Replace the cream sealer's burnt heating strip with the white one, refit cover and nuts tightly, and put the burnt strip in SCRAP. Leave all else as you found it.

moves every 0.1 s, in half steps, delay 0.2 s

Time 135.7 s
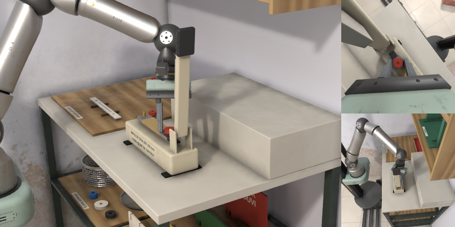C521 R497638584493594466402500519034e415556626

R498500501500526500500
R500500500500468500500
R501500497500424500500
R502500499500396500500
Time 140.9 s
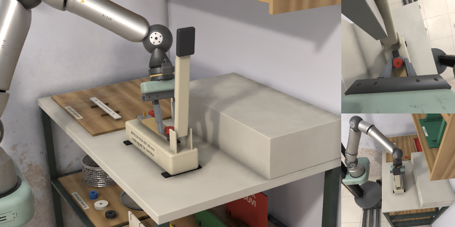C521 R497638584501594466400500495034e413553623

R498502501500594500500
R498502501500560500484
R499500498500504500500
R499500498500450500500
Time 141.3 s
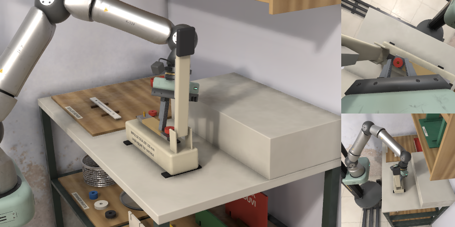C521 R497638584480594473420500560026e425563630

R501500497500410500500
R502500499500390500500
R502500499500384500490
R502500499500384500500
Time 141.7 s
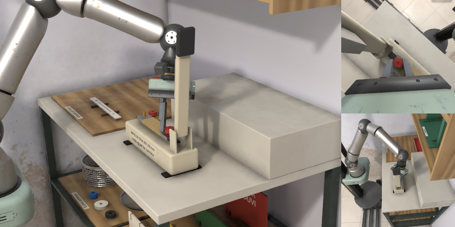C521 R497638584494594466401500516026e419558628

R502500499500384500500
R503500501501388502500
R501500502501396502500
R501500502500404500500
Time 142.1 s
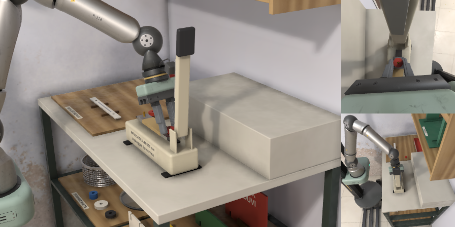C521 R498638584525594477432500426026e402545608

R500500500500412500500
R500500500500420500500
R500500500500448500500
hold
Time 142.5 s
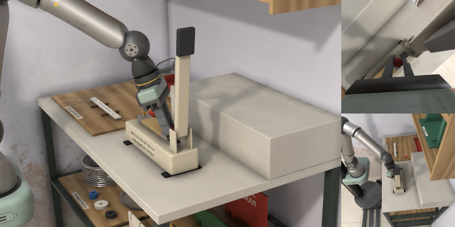C521 R498638584534594495487500401026e398542599

hold
hold
R500500500500524500510
R499500498500550500508
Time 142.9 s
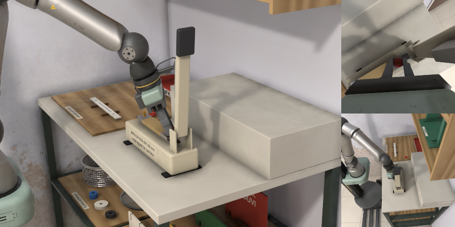C521 R498638585534594501503500400026e398542597

R499500498500570500500
R500500500500584500500e515510546
R500500500500594500500
R500500500500606500500
